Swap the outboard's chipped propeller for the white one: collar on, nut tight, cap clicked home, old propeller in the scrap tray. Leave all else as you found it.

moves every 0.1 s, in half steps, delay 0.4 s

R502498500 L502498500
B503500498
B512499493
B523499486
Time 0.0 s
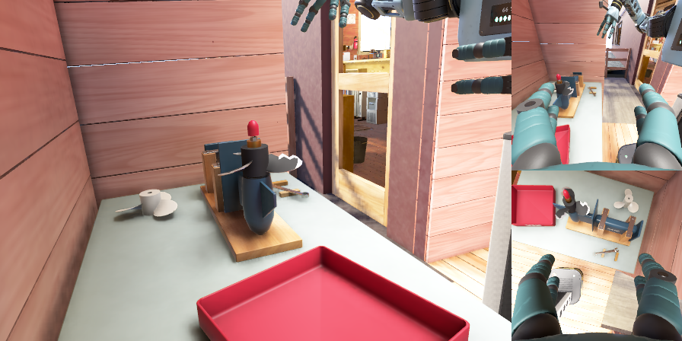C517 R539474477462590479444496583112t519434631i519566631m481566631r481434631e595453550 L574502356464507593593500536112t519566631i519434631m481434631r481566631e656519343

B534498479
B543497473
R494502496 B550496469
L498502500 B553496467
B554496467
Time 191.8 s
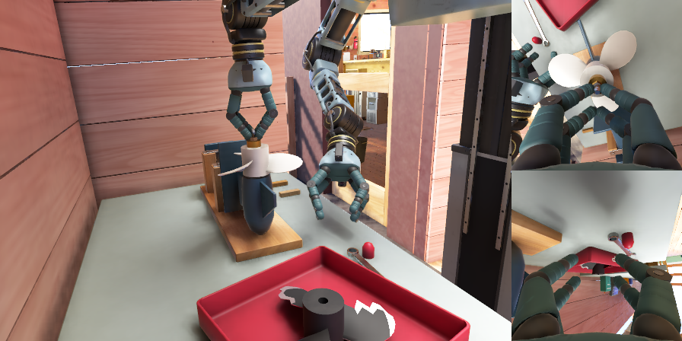C517 R535566407477564427596500471050t519467631i519533631m481533631r481467631e547494514 L497528420500600500401500512006t519512630i519489630m481493629r481507629e540461359

hold
hold
L504502498i500504499
L504500498t500498500i500502500m500501500r500499500
L502496498502496500500t500501500i500499500m500499500r500501500
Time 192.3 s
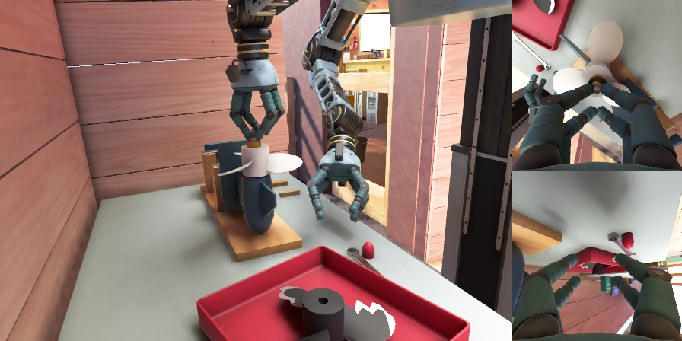C517 R535566407477564427596500471050t519467631i519533631m481533631r481467631e547494514 L499528420500600499411500545006t519512630i519489630m481493629r481507629e540459357

L500498500502478500500t500502500i500498500m500498500r500502500
L496498502502454500500t500503500i500497500m500496500r500503500
L490500503500418500500m500497500r500503500
L484498503500388500500t500502500
L482498499500370500500i500498500m500496501r500505501
L481500493500362500500t500501500i500498500m500495501r500505501e499504514
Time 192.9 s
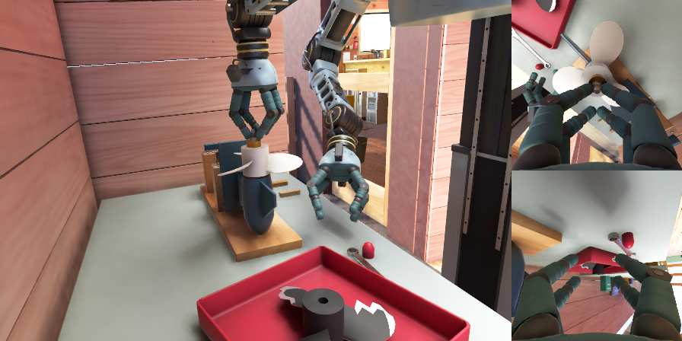C517 R535566407477564427596500471050t519467631i519533631m481533631r481467631e547494514 L499528420500600500408500540009t519513630i519488630m481492629r481508629e540459356

L481500489500358500500t500501501i500498501m500495502r500505502
L483500485500356500500t500501501i500498501
L487498481500356500500m500497501r500503501
L490498479500356500500
L494498476500356500500e501506488
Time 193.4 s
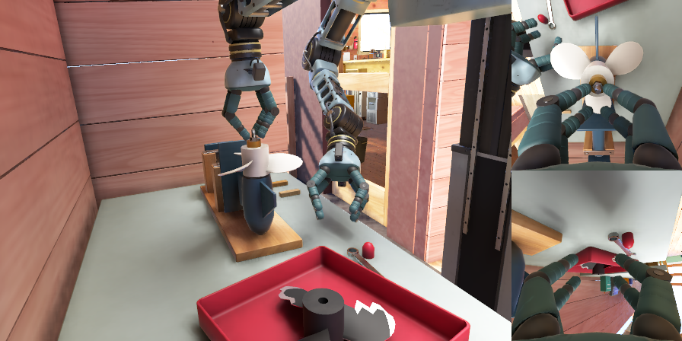C517 R535566407477564427596500471050t519467631i519533631m481533631r481467631e547494514 L495528420500600500407500462015t519516630i519485630m481486630r481514630e540461359

L498500476500356500500
L502500474498356500500
L508500473498356500500
L512498477500356500500
L517498481500360500500t500494500i500505500m500505500r500495500e506514477
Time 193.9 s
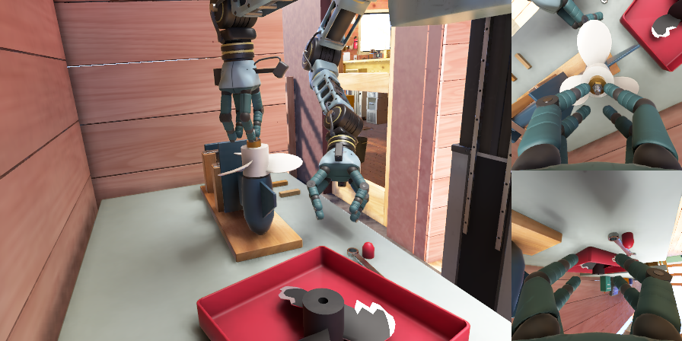C517 R535566407477564427596500471050t519467631i519533631m481533631r481467631e547494514 L492528416500600500482500402017t519517631i519483631m481483631r481517631e541463358

L517498485500378500500e507510479
L515500489500404500500t500494500i500505500m500505500r500495500
L512502493500440500500t500499500i500500499m500505500r500495500
L508506497500468500500t500495498i500508497m500506498r500494498
Lt500490495i500515493m500512494r500488494
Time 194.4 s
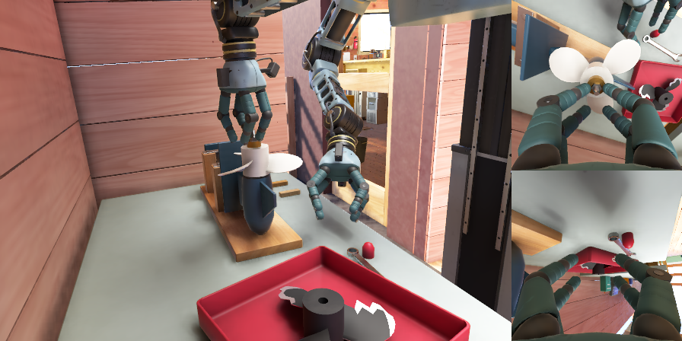C517 R535566407477564427596500471050t519467631i519533631m481533631r481467631e547494514 L494528412500600500572500431013t519514631i519485631m481485631r481515631e542465354

Lt500487493i500520491m500516491r500484491
L502504498t500487494i500518492m500513493r500488493
L502504498m500511494
hold
hold
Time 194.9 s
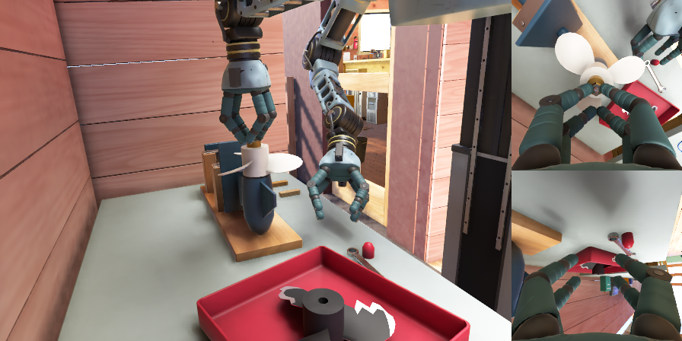C517 R535566407477564427596500471050t519467631i519533631m481533631r481467631e547494514 L495528411500600500592500460007t519511631i519488630m481494629r481506629e543467352

L502504498498508500500t500480490i500527485m500521487r500480488
L500504500498516500500t500473483i500537474m500531477r500470477
L498504500500534500500t500472482i500538473m500531475r500469476
L496506502500552500500t500476486i500535476m500530477r500470477
L492508505500576500500t500478486i500534475m500531476r500469476
L491508509498594502500
L491508513498610502500
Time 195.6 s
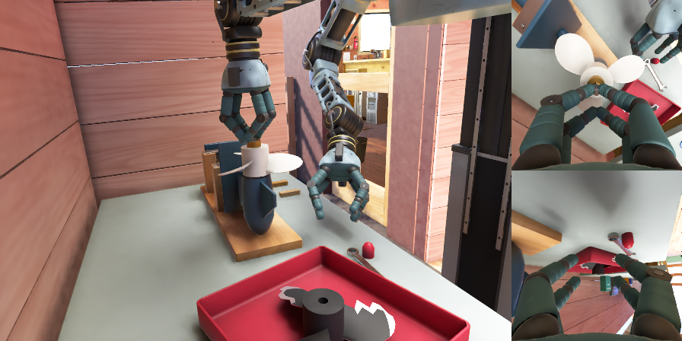C517 R535566407477564427596500471050t519467631i519533631m481533631r481467631e547494514 L495528411500600500591500458001t519508629i519491629m481495628r481505628e543466352

L493508515500620502500
L495508518500624500500e494486523
L497508520500628500500e494486525
L501508520500628502500e495488518
L506506522500628502500e497492518
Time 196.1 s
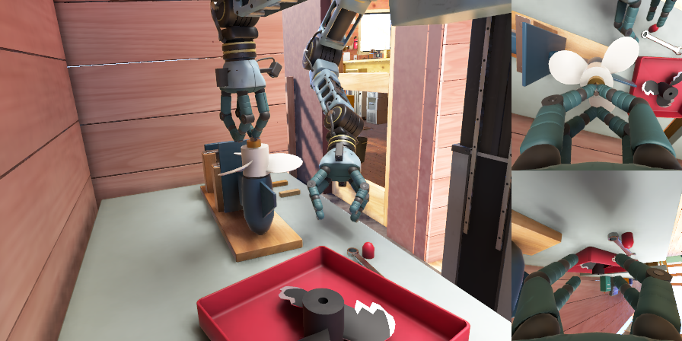C517 R535566407477564427596500471050t519467631i519533631m481533631r481467631e547494514 L493528413500600500553500415000t519506628i519493628m481496628r481505628e542465354

L509506519500628502500e499494512
L511508519500628502500e499496510
L515508517502624500500e498496506
L517508515502620500500
L517508511502608500500
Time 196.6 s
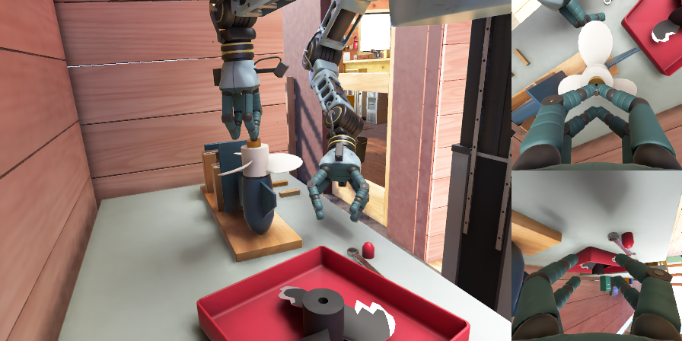C517 R535566407477564427596500471050t519467631i519533631m481533631r481467631e547494514 L492528417501600500469500405000t519506628i519493628m481496628r481505628e541462358

L517508509502596500500
L517508507502578500500
L514506505502560500500
L510506503502540500500
L508506503
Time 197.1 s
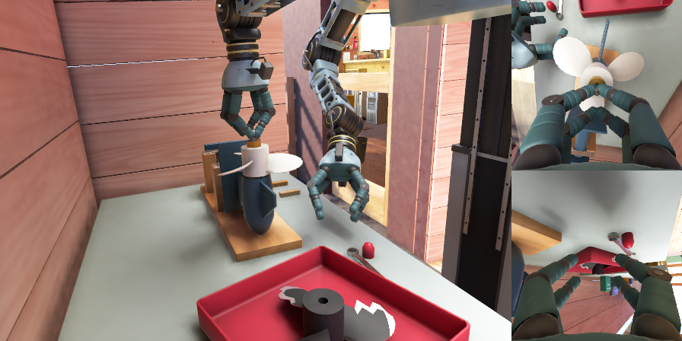C517 R535566407477564427596500471050t519467631i519533631m481533631r481467631e547494514 L495528419500600499410500456000t519507628i519493628m481496628r481505628e540461360

hold
hold
hold
hold
L504502504t499484492i500524486m500522486r500478486
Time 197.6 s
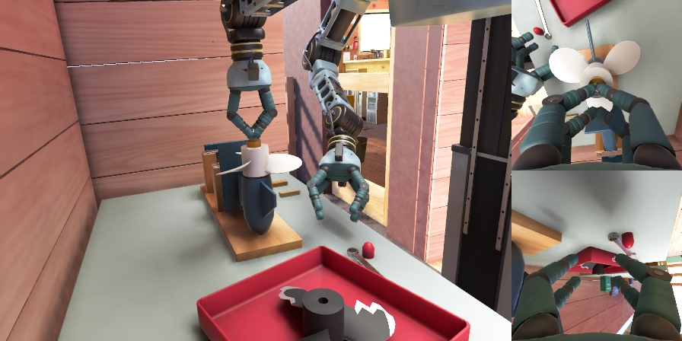C517 R535566407477564427596500471050t519467631i519533631m481533631r481467631e547494514 L496528420500600499401499487000t519507628i519493628m481496628r481505628e540461359

L504498504t500496498i500506497m500506497r500494497
L504494504t500502500i500498500m500498500r500502500
L504490504t500504500i500496500m500497500r500503500
L504488502t500505500i500494500m500492500r500507500
L504486502t499509501i500490501m500490502r500510502
Lt499510502i500491502m500489502r500510502
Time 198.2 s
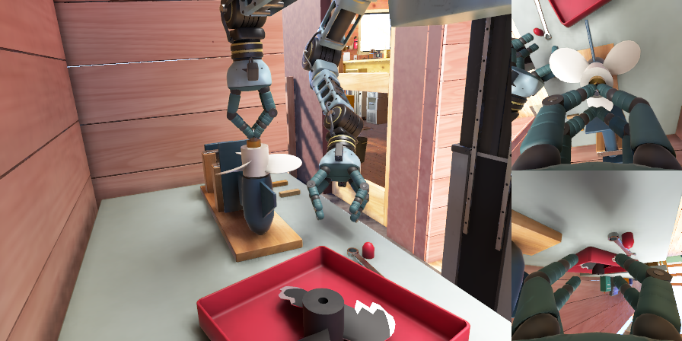C517 R535566407477564427596500471050t519467631i519533631m481533631r481467631e547494514 L496528420500600499401500488000t519507628i519493628m481495628r481506628e540461359

Lt499506502m500492502r500508502
Lt500502501m500495501
Lm500497501r500503501
Lr500502501
hold
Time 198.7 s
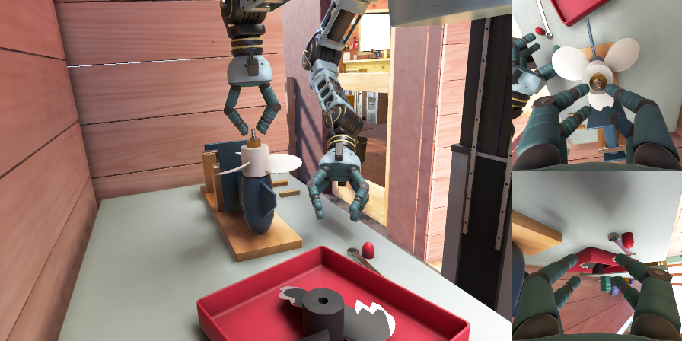C517 R535566407477564427596500471050t519467631i519533631m481533631r481467631e547494514 L496526420500600500401500489022t518520630i519481630m481483630r481517630e540460358

R502502498 L504494498
R502504494 L504488498
R499510486 L504476494502498500500i500499500
R497518480 L507464489502498502500
R494526472 L514460471508494503500e502484448
R492530469 L526466446515488507500e513486405
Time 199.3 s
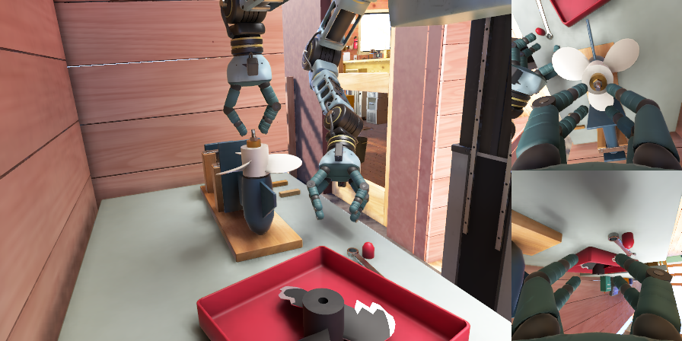C517 R535567407477564427596500471050t519467631i519533631m481533631r481467631e547494514 L496525420500600500401500489025t519521631i519480631m481480631r481521631e540460358

R492532469 L538476419521482513500t500504500i500496500m500495500r500504500
R494530470 L551488398527476516500
R496528476 L560500389531472518500t500504500
R497524482 L568510391533472518500r500502500
R499522488 L573516394533472518500
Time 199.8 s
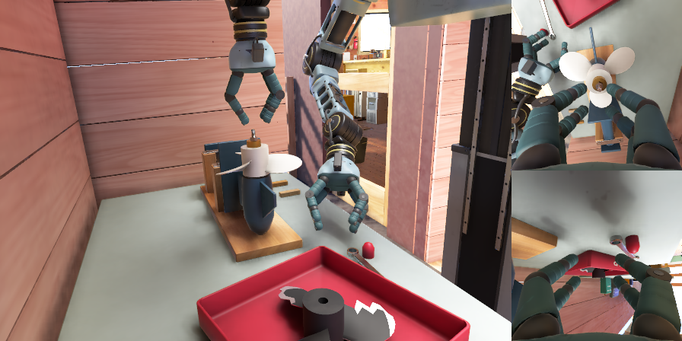C517 R533571403477564427596500471050t519467631i519533631m481533631r481467631e547497510 L498519415497600505401498485026t519521631i519479631m481480631r481521631e540457350

R500518494 L575522400533472518500
R502514496 L577530406533470518500
R500510498 L580536412533470518500
R500506502 L582542418533470518500
R498502504 L585546424533472518500
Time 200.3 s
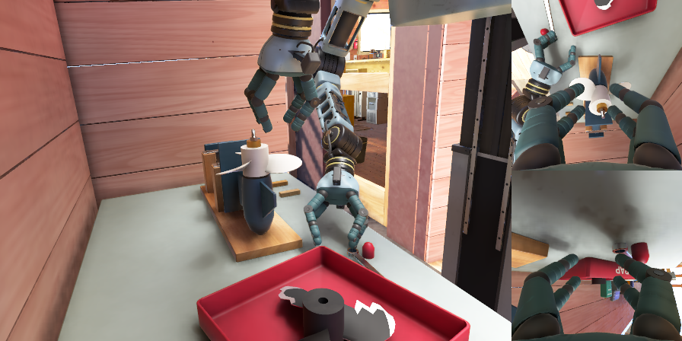C517 R532576399477564427596500471050t519467631i519533631m481533631r481467631e547501504 L510520394481595524407491465034t519525631i519475631m481475631r481525631e556460318

R497502510 L587552432533472518500
R493502515 L590558437531472518500
R491500521 L590564443531472518500
R490500525 L591566451529472518500
R490500527 L585564460527476516500
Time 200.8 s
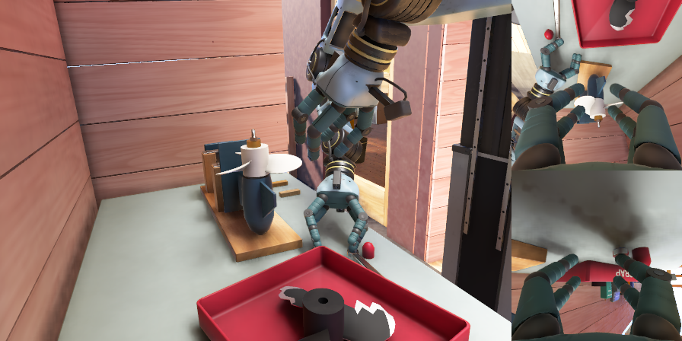C517 R532578398478564427596500471050t519467631i519533631m481533631r481467631e548501503 L525527377463584540417490444034t519525631i519475631m481475631r481525631e588464298

R492500525 L574554473523482514500
R494500523i500499500 L561544482519488511500
R493500519 L551538488517490509500
R493500519 L547536491515490507500e553518518
R492500523i500498501 L544534493512490505500e560526526
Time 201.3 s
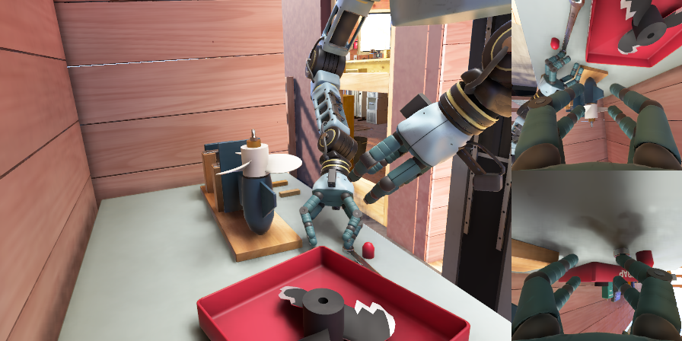C517 R530578402477564427596500471051t519467631i519534631m481533631r481467631e548500505 L541540366444569547432494427034t519525631i519475631m481475631r481525631e615460295

R492500529 L541532489510490505500e560524528
R490500535 L533526490508492503500e550520524
R489502541 L524518492e531510516
R487502543i500499500 L514510497e515504507
R487502543 Le506502504
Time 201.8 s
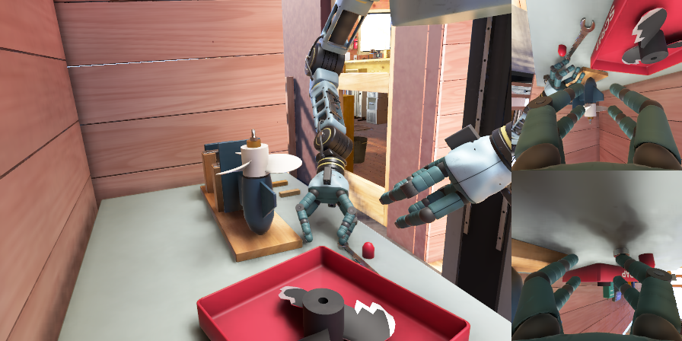C517 R528578406477564427596500471050t519467631i519533631m481533631r481467631e548498508 L550547364437560550437499422034t519525631i519475631m481475631r481525631e626463298

R485502545i500499499
R487502545
R487500545
R487500545
R487500545
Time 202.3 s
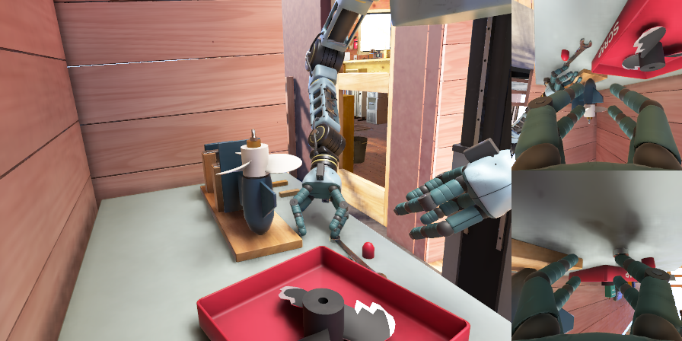C517 R526578414478564427596500471049t519467631i519533632m481533631r481467631e549495513 L554550362435558550439500421034t519525631i519475631m481475631r481525631e632465301

R489500543
R491500537i500501500
R492500531
R495500520
hold
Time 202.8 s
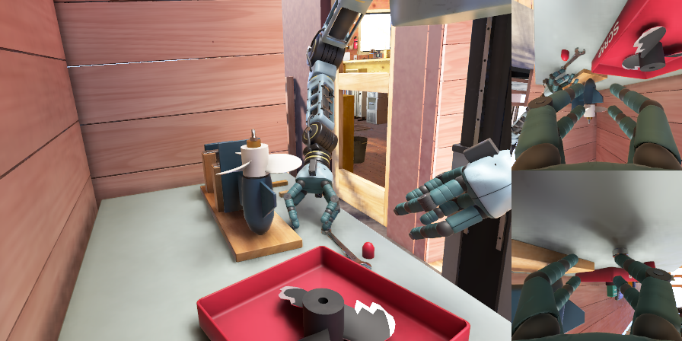C517 R524578422477564427596500471049t519467631i519532631m481533631r481467631e550492518 L554550362435558550439500421034t519525631i519475631m481475631r481525631e632465301

hold
hold
hold
hold
hold
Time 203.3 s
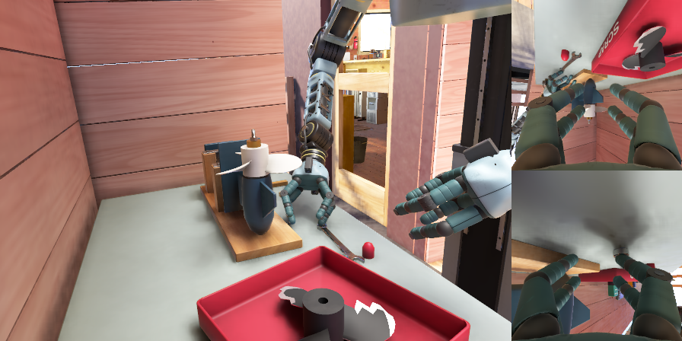C517 R522578428477564427596500471050t519467631i519533631m481533631r481467631e552490521 L554550362435558550439500421034t519525631i519475631m481475631r481525631e632465301

R500502502i500499501 L500500504
R500502504
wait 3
R498502506
R499502512
R498502522i500499500
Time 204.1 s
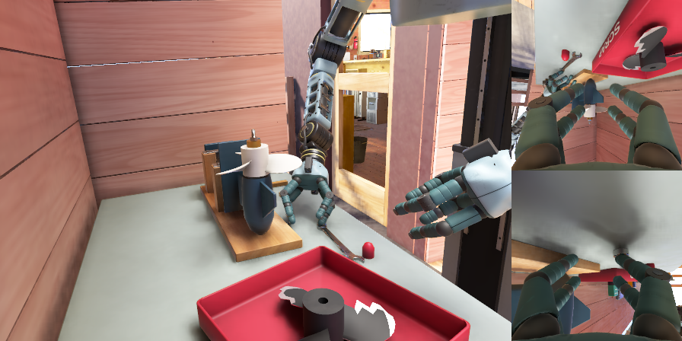C517 R522578428478564427596500471050t519467631i519533632m481533631r481467631e552490521 L554550363435558550439500421034t519525631i519475631m481475631r481525631e633466301

R498502530
R501502538i500499499
R503502542
R505502544
R507500542
R506498534
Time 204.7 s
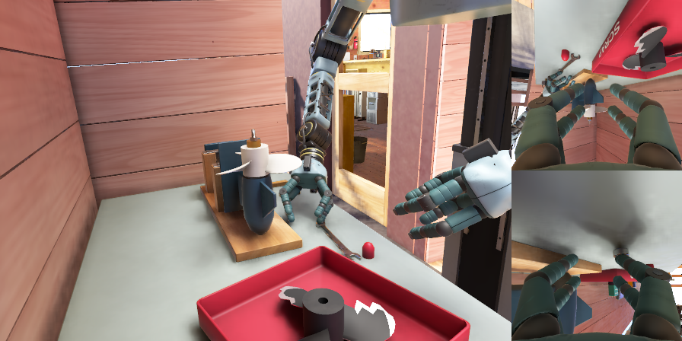C517 R522578431478564427596500471050t519467631i519533632m481533631r481467631e553489522 L554550363435558550439500421034t519525631i519475631m481475631r481525631e633466301

R506494526
R503484516i500501500
R505474510
R508458505
R512448505
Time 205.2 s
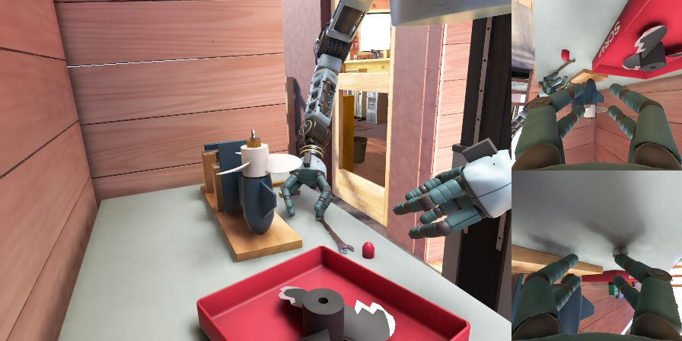C517 R523578439478564427596500471049t519467631i519532631m481533631r481467631e558487526 L553550363435558550439500421034t519525631i519475631m481475631r481525631e633466301

R514450503
R512460503
R508474501
hold
hold
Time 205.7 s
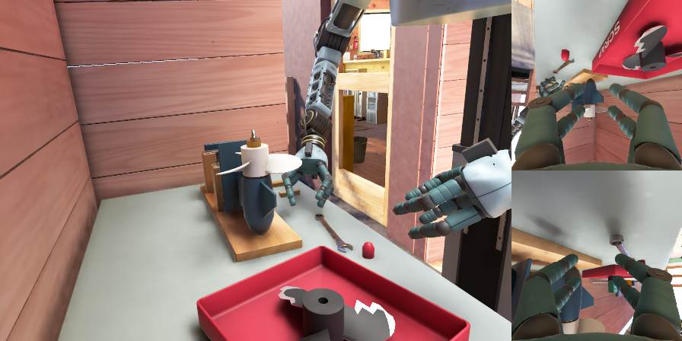C517 R524571441477564427596500471050t519467631i519533631m481533631r481467631e558482529 L553550363435558550439500421034t519525631i519475631m481475631r481525631e633466301

hold
hold
R512500495506496500500
R521500490514492499500
R533502484526486498500
R541504483536484497500
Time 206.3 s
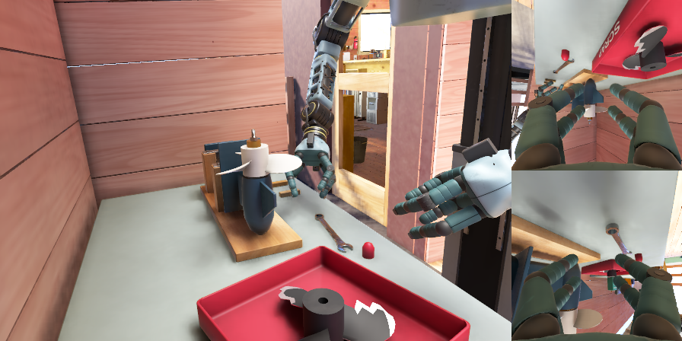C517 R525567441477564427596500471050t519467631i519533631m481533631r481467631e558478532 L553550363435558550439500421034t519525631i519475631m481475631r481525631e633466301

R545506483546480499500
R550508476556474496500e414502450
R550508464566466495500e415524428
R543510455572462493500e411542400
R532508446574460493500
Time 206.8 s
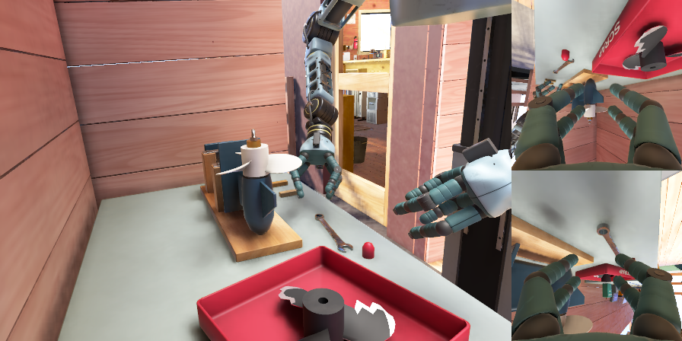C517 R529567438481572433597503476050t519467631i519533631m481533631r481467631e547475530 L554550363435558550439500421034t519525631i519475631m481475631r481525631e633466301

R514506441572460493500
R502504442566464495500
R494500450552472496500
R495498462536482497500
R496498478520490499500
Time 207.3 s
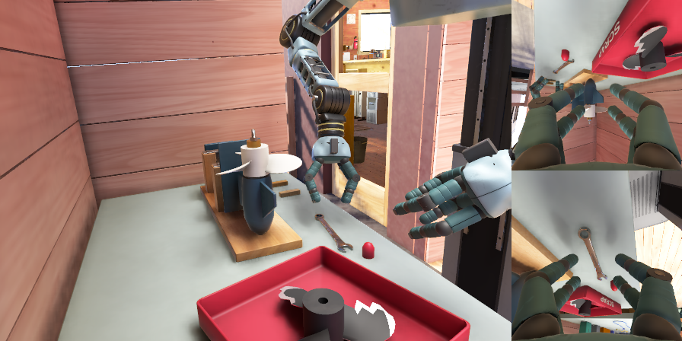C517 R537570432493594466600506497050t519467631i519533631m481533631r481467631e530480515 L553550363435558550439500421034t519525631i519475631m481475631r481525631e633466301

R499498490
hold
hold
hold
hold
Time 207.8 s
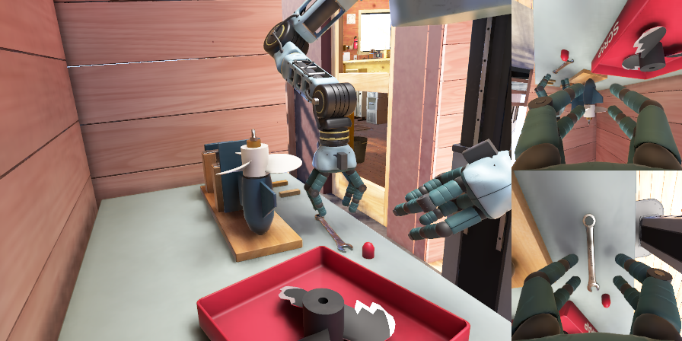C517 R537571423499600498599501517050t519467631i519533631m481533631r481467631e520486492 L553550362435558550439501421034t519525631i519475631m481475631r481525631e633466301

Rt500497501i500503501m500503501r500497501
Rt500488502i500512503m500512502r500488503
Rt500478502i500523502m500524502r500476502
Rt500476500i500528500m500529500r500472500
Rt500479498i500523498m500523498r500477498
Rm500513497
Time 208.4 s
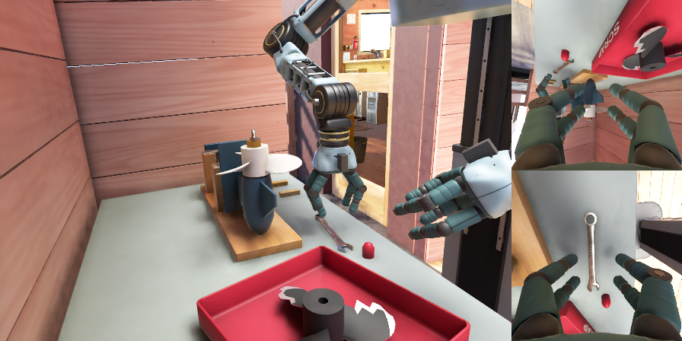C517 R537571423500600500598500517053t519465632i519534631m481534632r481466631e520486491 L553550363435558550439500421034t519525631i519475631m481475631r481525631e633466301

Rr500494498
Rt500498499
Rt500501499i500498499m500499499r500502499
R500502500t500512500i500488500m500488500r500512500
R498506500t500512500m500488500
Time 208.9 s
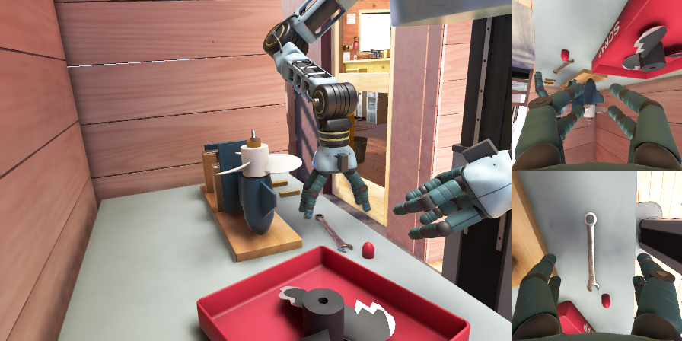C517 R537571423500600500598500517112t519435632i519565632m481565632r481435632e520486491 L553550363435558550439500421034t519525631i519475631m481475631r481525631e633466301

R494512498t500511500i500489500m500488500r500511500
R490516497t500511500i500490500m500489500r500510500
R490518497t500511497i500490499m500489497r500510499
R492516497t500511491i500489494m500489492r500511494
R496510498t500515484i500489488m500486486r500511488
R498504498500500500500t500514484i500483483m500484484r500516483
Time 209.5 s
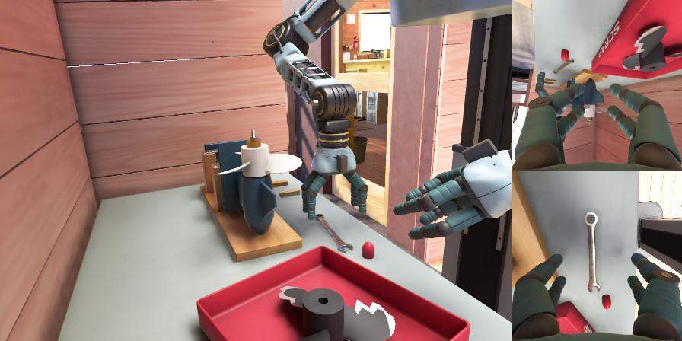C517 R536572423500600500598500517091t519447631i519554632m481554631r481446632e520486491 L553550363435558550439500421034t519525631i519475631m481475631r481525631e633466301

R500502500t500511488i500486485m500487487r500514485
Rt500509492i500489488m500491490r500511488
R500500502t500508496i500492493m500492494r500509493
Rt500509498i500492496m500492496r500508496
Rt500505499i500491498m500492498r500509498
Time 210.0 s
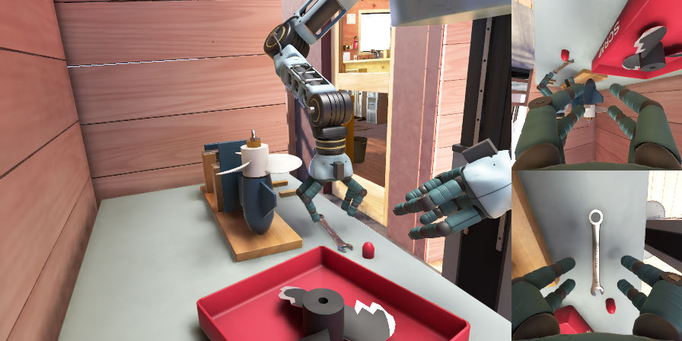C517 R535574422500600500598500517052t519468617i519537622m481534620r481463622e520487489 L553550363435558550439500421034t519525631i519475631m481475631r481525631e633466301

Rt500503499i500499498m500500498r500501498
Rt500501500i500499500m500499500r500501500
R502504502t500501499i500498499m500498499r500502499
R502510502t500503499i500494498m500494498r500506498
R502524502t500504497i500492496m500492496r500508496
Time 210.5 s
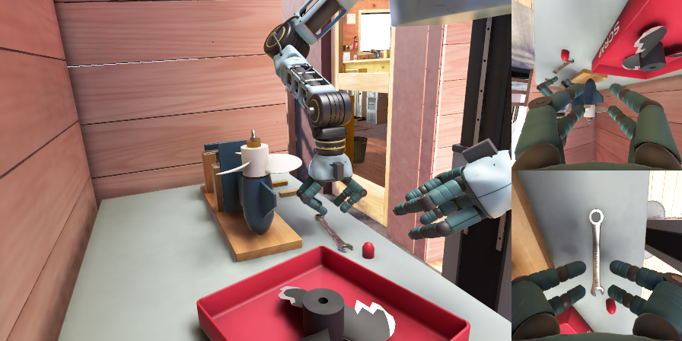C517 R534575422500600500598500517024t519481609i519521610m481521609r481479610e520487489 L553550363435558550439500421034t519525631i519475631m481475631r481525631e633466301

R500536502500498500500t500500501i500500501m500500501r500500501
R502544502i500501502m500501502r500499502
R502544502
R502538502500500500500
R500530502
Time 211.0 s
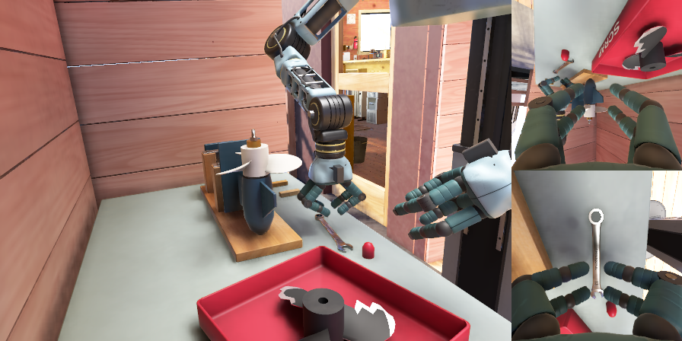C517 R534577422500600500598500517014t519485607i519515607m481515606r481485607e521487489 L553550363435558550439500421034t519525631i519475631m481475631r481525631e633466301

R502522502
R502514502
hold
hold
hold
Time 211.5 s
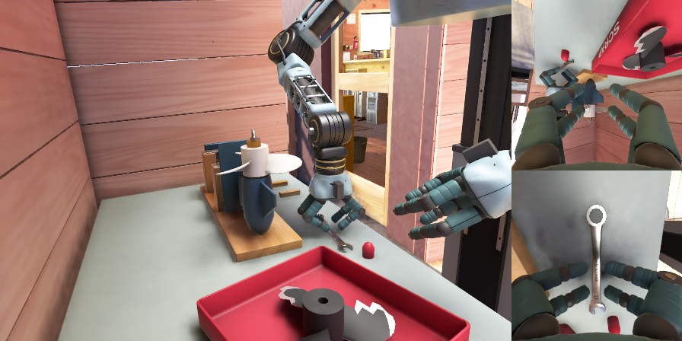C517 R534585422500600500598500518018t519483609i519517609m481517609r481483609e523491486 L553550363435558550439500421034t519525631i519475631m481475631r481525631e633466301

R500502502
R500504502
R500506502
R500506502
hold
hold
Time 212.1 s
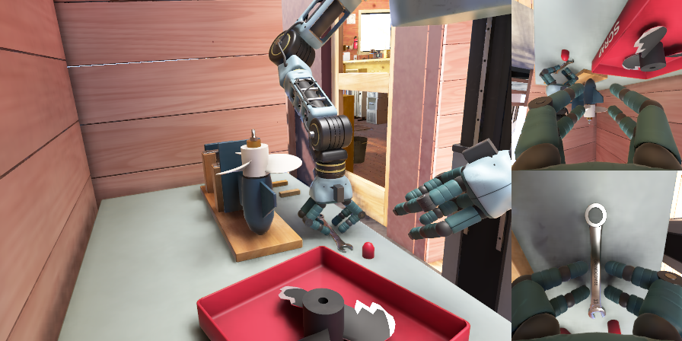C517 R535586422500600500598500518018t519483609i519517609m481517609r481483609e523491486 L553550363435558550439500421034t519525631i519475631m481475631r481525631e633466301

hold
Rt500505500i500495500m500495500r500505500
hold
Rt500505500i500495500m500495500r500505500
Rt500505500i500495500m500495500r500505500
Rt500505500i500495500m500495500r500505500
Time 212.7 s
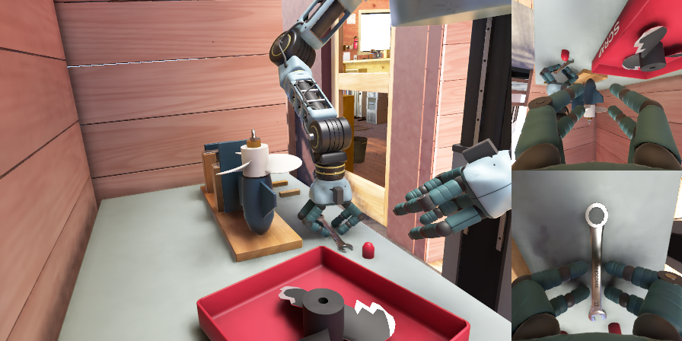C517 R534587422500600500598500518018t519483609i519517609m481517609r481483609e523492485 L553550363435558550439500421034t519525631i519475631m481475631r481525631e633466301

Rt500501500i500499500m500499500r500501500
Rt500501498i500497497m500497497r500503497
Rt500502497i500495496m500497497r500504496
Rt500503498m500496498r500505497
Ri500496498m500496498
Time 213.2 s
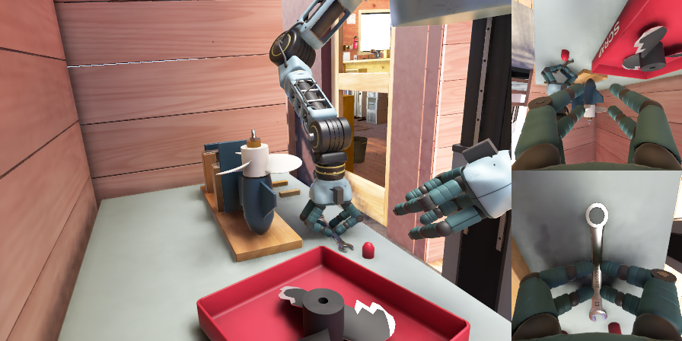C517 R534587422500600500598500518005t519490610i519511610m481511609r481489610e523492485 L553550363435558550439500421034t519525631i519475631m481475631r481525631e633466301

Ri500495497m500495497r500505497
Rt500503498m500494497r500506497
Rt500504498i500494497m500494496r500506496
hold
Rt500505497i500493495m500492495r500508495
hold
R502500502
hold
R502496502
R502492502
R500486502
R500478502
R500472502
R502472502
R502476502
R502484502
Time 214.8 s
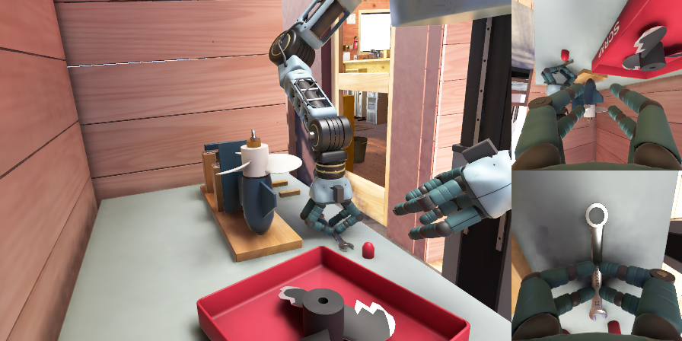C517 R534586422500600500598500518003t519491609i519510609m481510609r481490609e523491486 L553550363435558550439500421034t519525631i519475631m481475631r481525631e633466301

hold
hold
hold
R500498502
hold
